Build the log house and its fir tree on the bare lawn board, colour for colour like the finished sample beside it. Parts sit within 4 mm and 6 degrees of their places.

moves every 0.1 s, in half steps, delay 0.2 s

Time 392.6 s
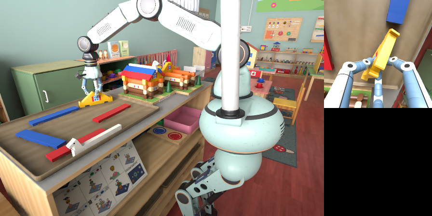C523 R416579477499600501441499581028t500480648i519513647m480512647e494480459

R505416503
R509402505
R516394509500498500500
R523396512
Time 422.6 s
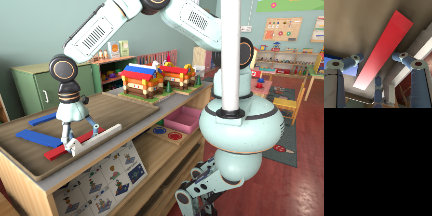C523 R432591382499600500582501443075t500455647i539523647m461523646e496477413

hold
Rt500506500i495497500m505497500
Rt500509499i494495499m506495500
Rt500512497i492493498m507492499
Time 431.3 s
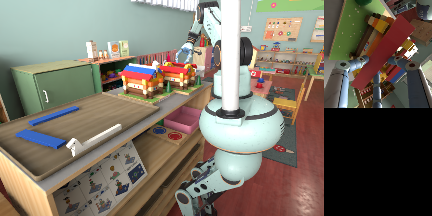C523 R541556571467580450464440429051t500468648i527519647m468515647e563478519

R496508495
R497506496
R497504496
R497504496
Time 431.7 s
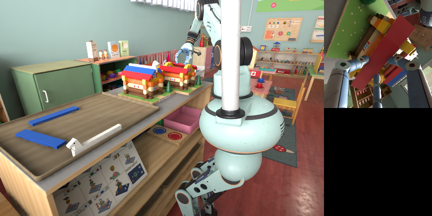C523 R540557570468581450465441427051t500468648i527519647m468515647e562477518

R497506496
R497506496
Rt500506499i504497500m504503500
Rt500509497i506496500m507505499
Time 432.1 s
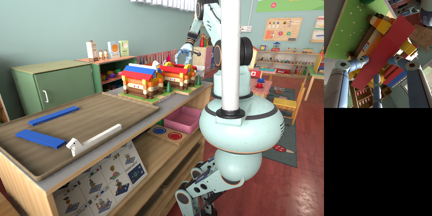C523 R540557569468581451465441427051t500468648i527519647m468515647e562477518

Rt500513495i509493499m509506498
Rt500515494i508490499m508503498
Rt500516494i507486498m504499498
Ri503483499m499492500
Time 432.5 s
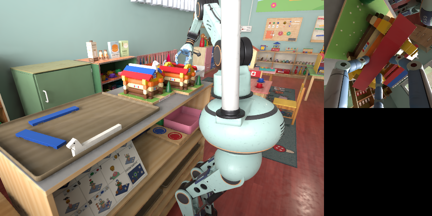C523 R539558569468581450465441427051t500471646i531521646m474522646e562477518

hold
Rt500499501i497497500m496495501
Rt500500501i499499500m499499500
Rt500500499i502501499m500502499
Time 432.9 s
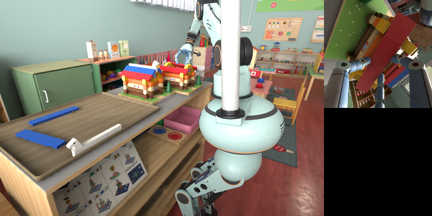C523 R539557569468581450464441427051t500472646i532521647m475522646e562477518

Rt500499499i505502500m499504499
Rt500497499i507502500m497504500
Rt500489500i509502500m493500501
Rt500489500i507501500m493497501
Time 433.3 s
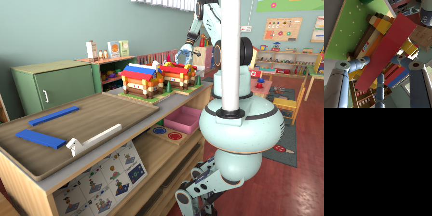C523 R539558569468581450465441427055t500470646i534523646m474524645e562477518

Rt500492500i502499500m494496500
Rt500498500i497497500m496497500
Ri495496500
R501498503
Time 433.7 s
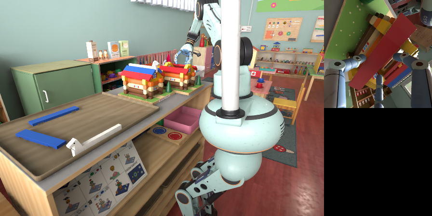C523 R540558569468581450465441427069t500459646i540524646m467522646e562477518

R505488507
R509476514
R511462517504500497500
R513454518510500494500
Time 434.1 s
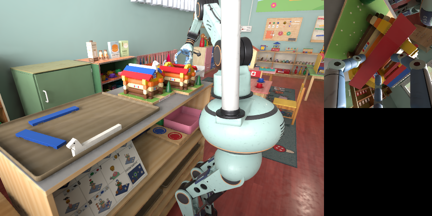C523 R540556570468581451465441427066t500459646i536521646m465521646e563477519

R509452512520500488500
R505454507526500482500
R501456503528500481500
R502458501528500481500
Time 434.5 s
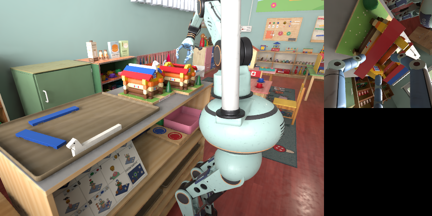C523 R543545574475589462460455420066t500459646i536520646m465521646e562469513

R502456501529500479500
R502456501529500479500
R500458500528500481500
R502458501528500481500
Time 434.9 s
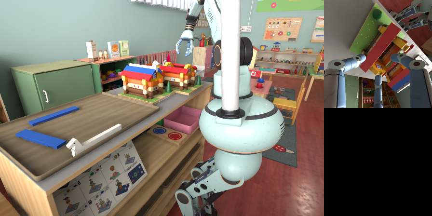C523 R543536575489598483456480413066t500459646i536520646m465521646e558456501

R501462503522500485500
R501470503514500491500
R501482503
R500494500501500498500
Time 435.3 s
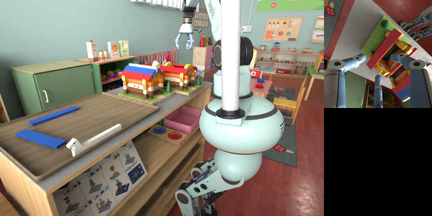C523 R544528575499600499454498411066t500459646i536520646m465521646e557448491

hold
hold
hold
B500504500
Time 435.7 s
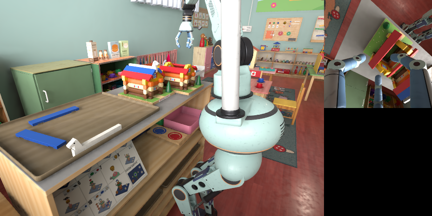C523 R544527576500600500454500411066t500459646i536520646m465521646e557448491

B500509500
B500516500
B500522501
B500527501
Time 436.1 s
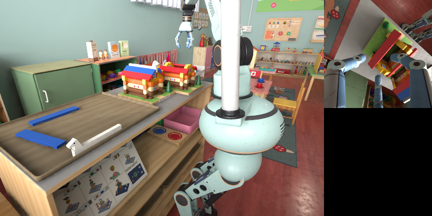C523 R543527574500600500454500411066t500459646i536520646m465521646e555448488

B500531501
B500533500
B500534500
B500533501
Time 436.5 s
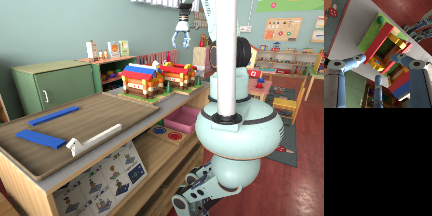C523 R535527563500600500455500411066t500459646i536520646m465521646e547448477

B500532501
B500530501
B500526500
B500520500
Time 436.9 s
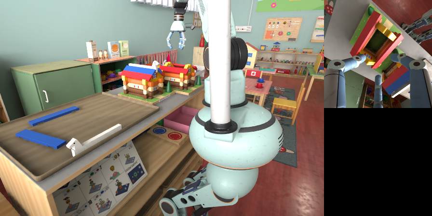C523 R526527550500600500455500411066t500459646i536520646m465521646e539448465

B500515500
B500508501
hold
hold
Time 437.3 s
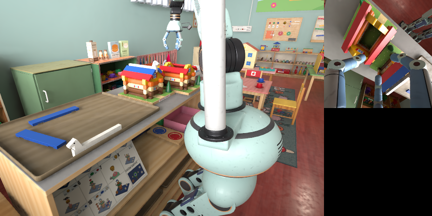C523 R522527543500600500455500411066t500459646i536520646m465521646e535448459

R498486499t500496500i503502500m496502500 B500500500
R489472487t500495500i504502500m495502500
R467480460
R448500436
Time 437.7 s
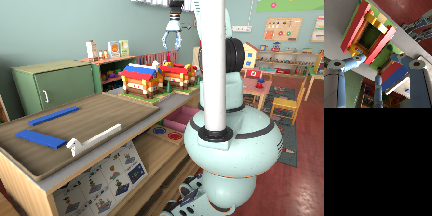C523 R522525543500600500455500411068t500458646i537521646m464522646e535447458

R439514424
R434520419
R434524419500498500500
R434528419
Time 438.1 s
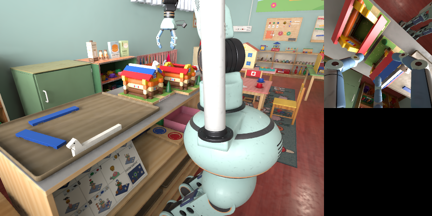C523 R508526527500600501455501411075t500455646i539522646m461523646e532441446

R434528419
R436528420497498501500
R436530420
R435530422499498502500
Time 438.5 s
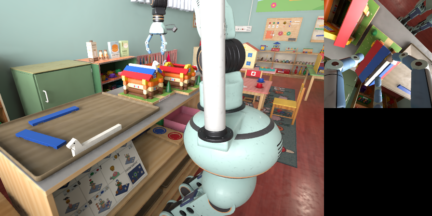C523 R494532509500600501456501410075t500455646i539522646m461523646e530438436

R435528422
R434528419500498500500
R433530418
R434530421499498502500
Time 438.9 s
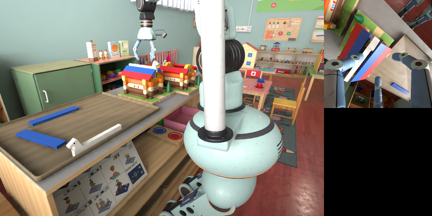C523 R481538494500600501457501410075t500455646i539522646m461523646e528436430

R434530419497498501500
R436530420497498501500
R435530422
R435528422499498502500
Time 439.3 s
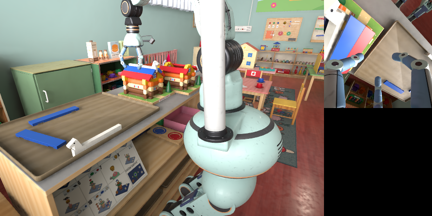C523 R465546473500600501459501409075t500455646i539522646m461523646e523437427

R434528421
R435528422
R434530421499498502500
R434530421
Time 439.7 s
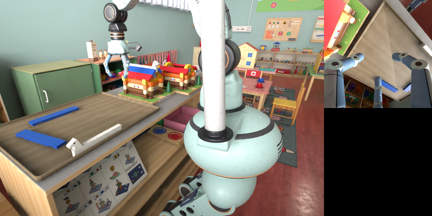C523 R452551458500600501460501409075t500455646i539522646m461523646e515440425

R434530419500498500500
R434530419
R432530420497498501500
R434530421
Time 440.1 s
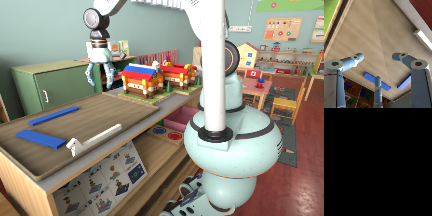C523 R437558440500600501461501408075t500455646i539522646m461523646e504445422

R435530422499498502500
R434530419
R434530419499498502500
R434530421499498502500
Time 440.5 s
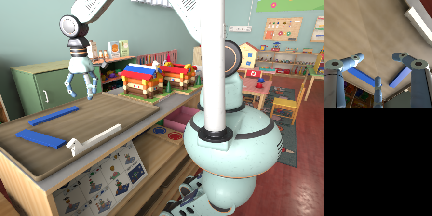C523 R423565422500600501462501408075t500455646i539522646m461523646e492453416

R434532421499498502500
R434532421
R434536421499498502500
R438538426
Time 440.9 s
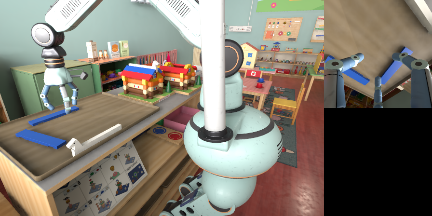C523 R406572402500600501463501407075t500455646i539522646m461523646e480464408

R451538439
R462536457
R478530477
R493524492
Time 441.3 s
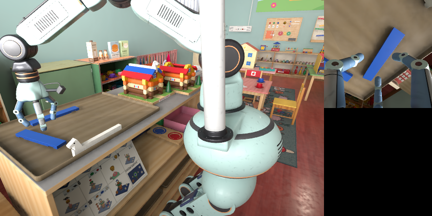C523 R395581388500600501464501407075t500455646i539522646m461523646e471478400

R498514499
R500508500
hold
hold
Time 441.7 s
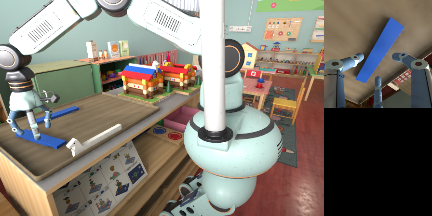C523 R394584387499600500464500407075t500455646i539522646m461523646e470480400

hold
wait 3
R501502503
hold
R500500500
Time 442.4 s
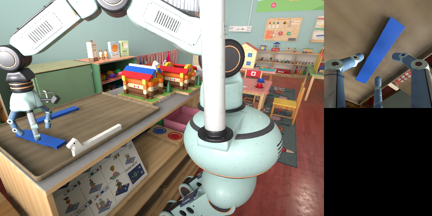C523 R394584387499600500464500407075t500455646i539522646m461523646e470480400

hold
hold
R499510502
R498520504
R497522501
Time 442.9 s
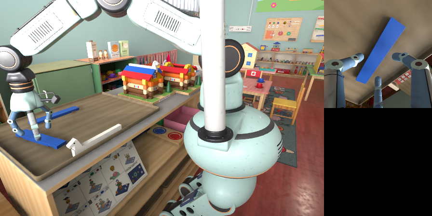C523 R394585387499600500464500407075t500455646i539522646m461523646e470481400

R498518499
R500516500
R502514501
R500512500
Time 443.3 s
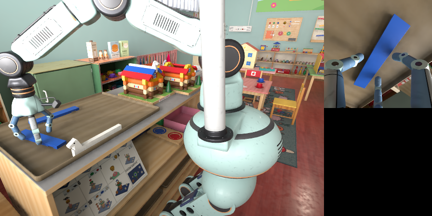C523 R394590387499600500464500407075t500455646i539522646m461523646e469483400

R500512500
hold
Rm500500501
Ri500501501
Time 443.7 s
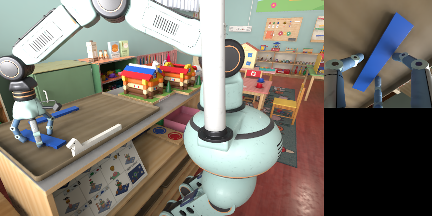C523 R394591387499600500464500407075t500455646i539522646m460523646e468484400

hold
hold
R500502500
R500498500
hold
R500498500
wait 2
Rt500509501i491495500m509495500
Rt500517501i490494500m510494500
Rt500516500
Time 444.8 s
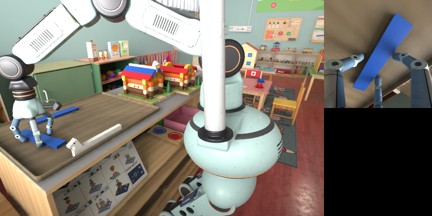C523 R394591387499600500464500407075t500455646i539523647m461523647e468484400

hold
Rt500508499i496497499m504497499
Rt500511498i495494499m505495499
Rt500514497i494492498m507493498
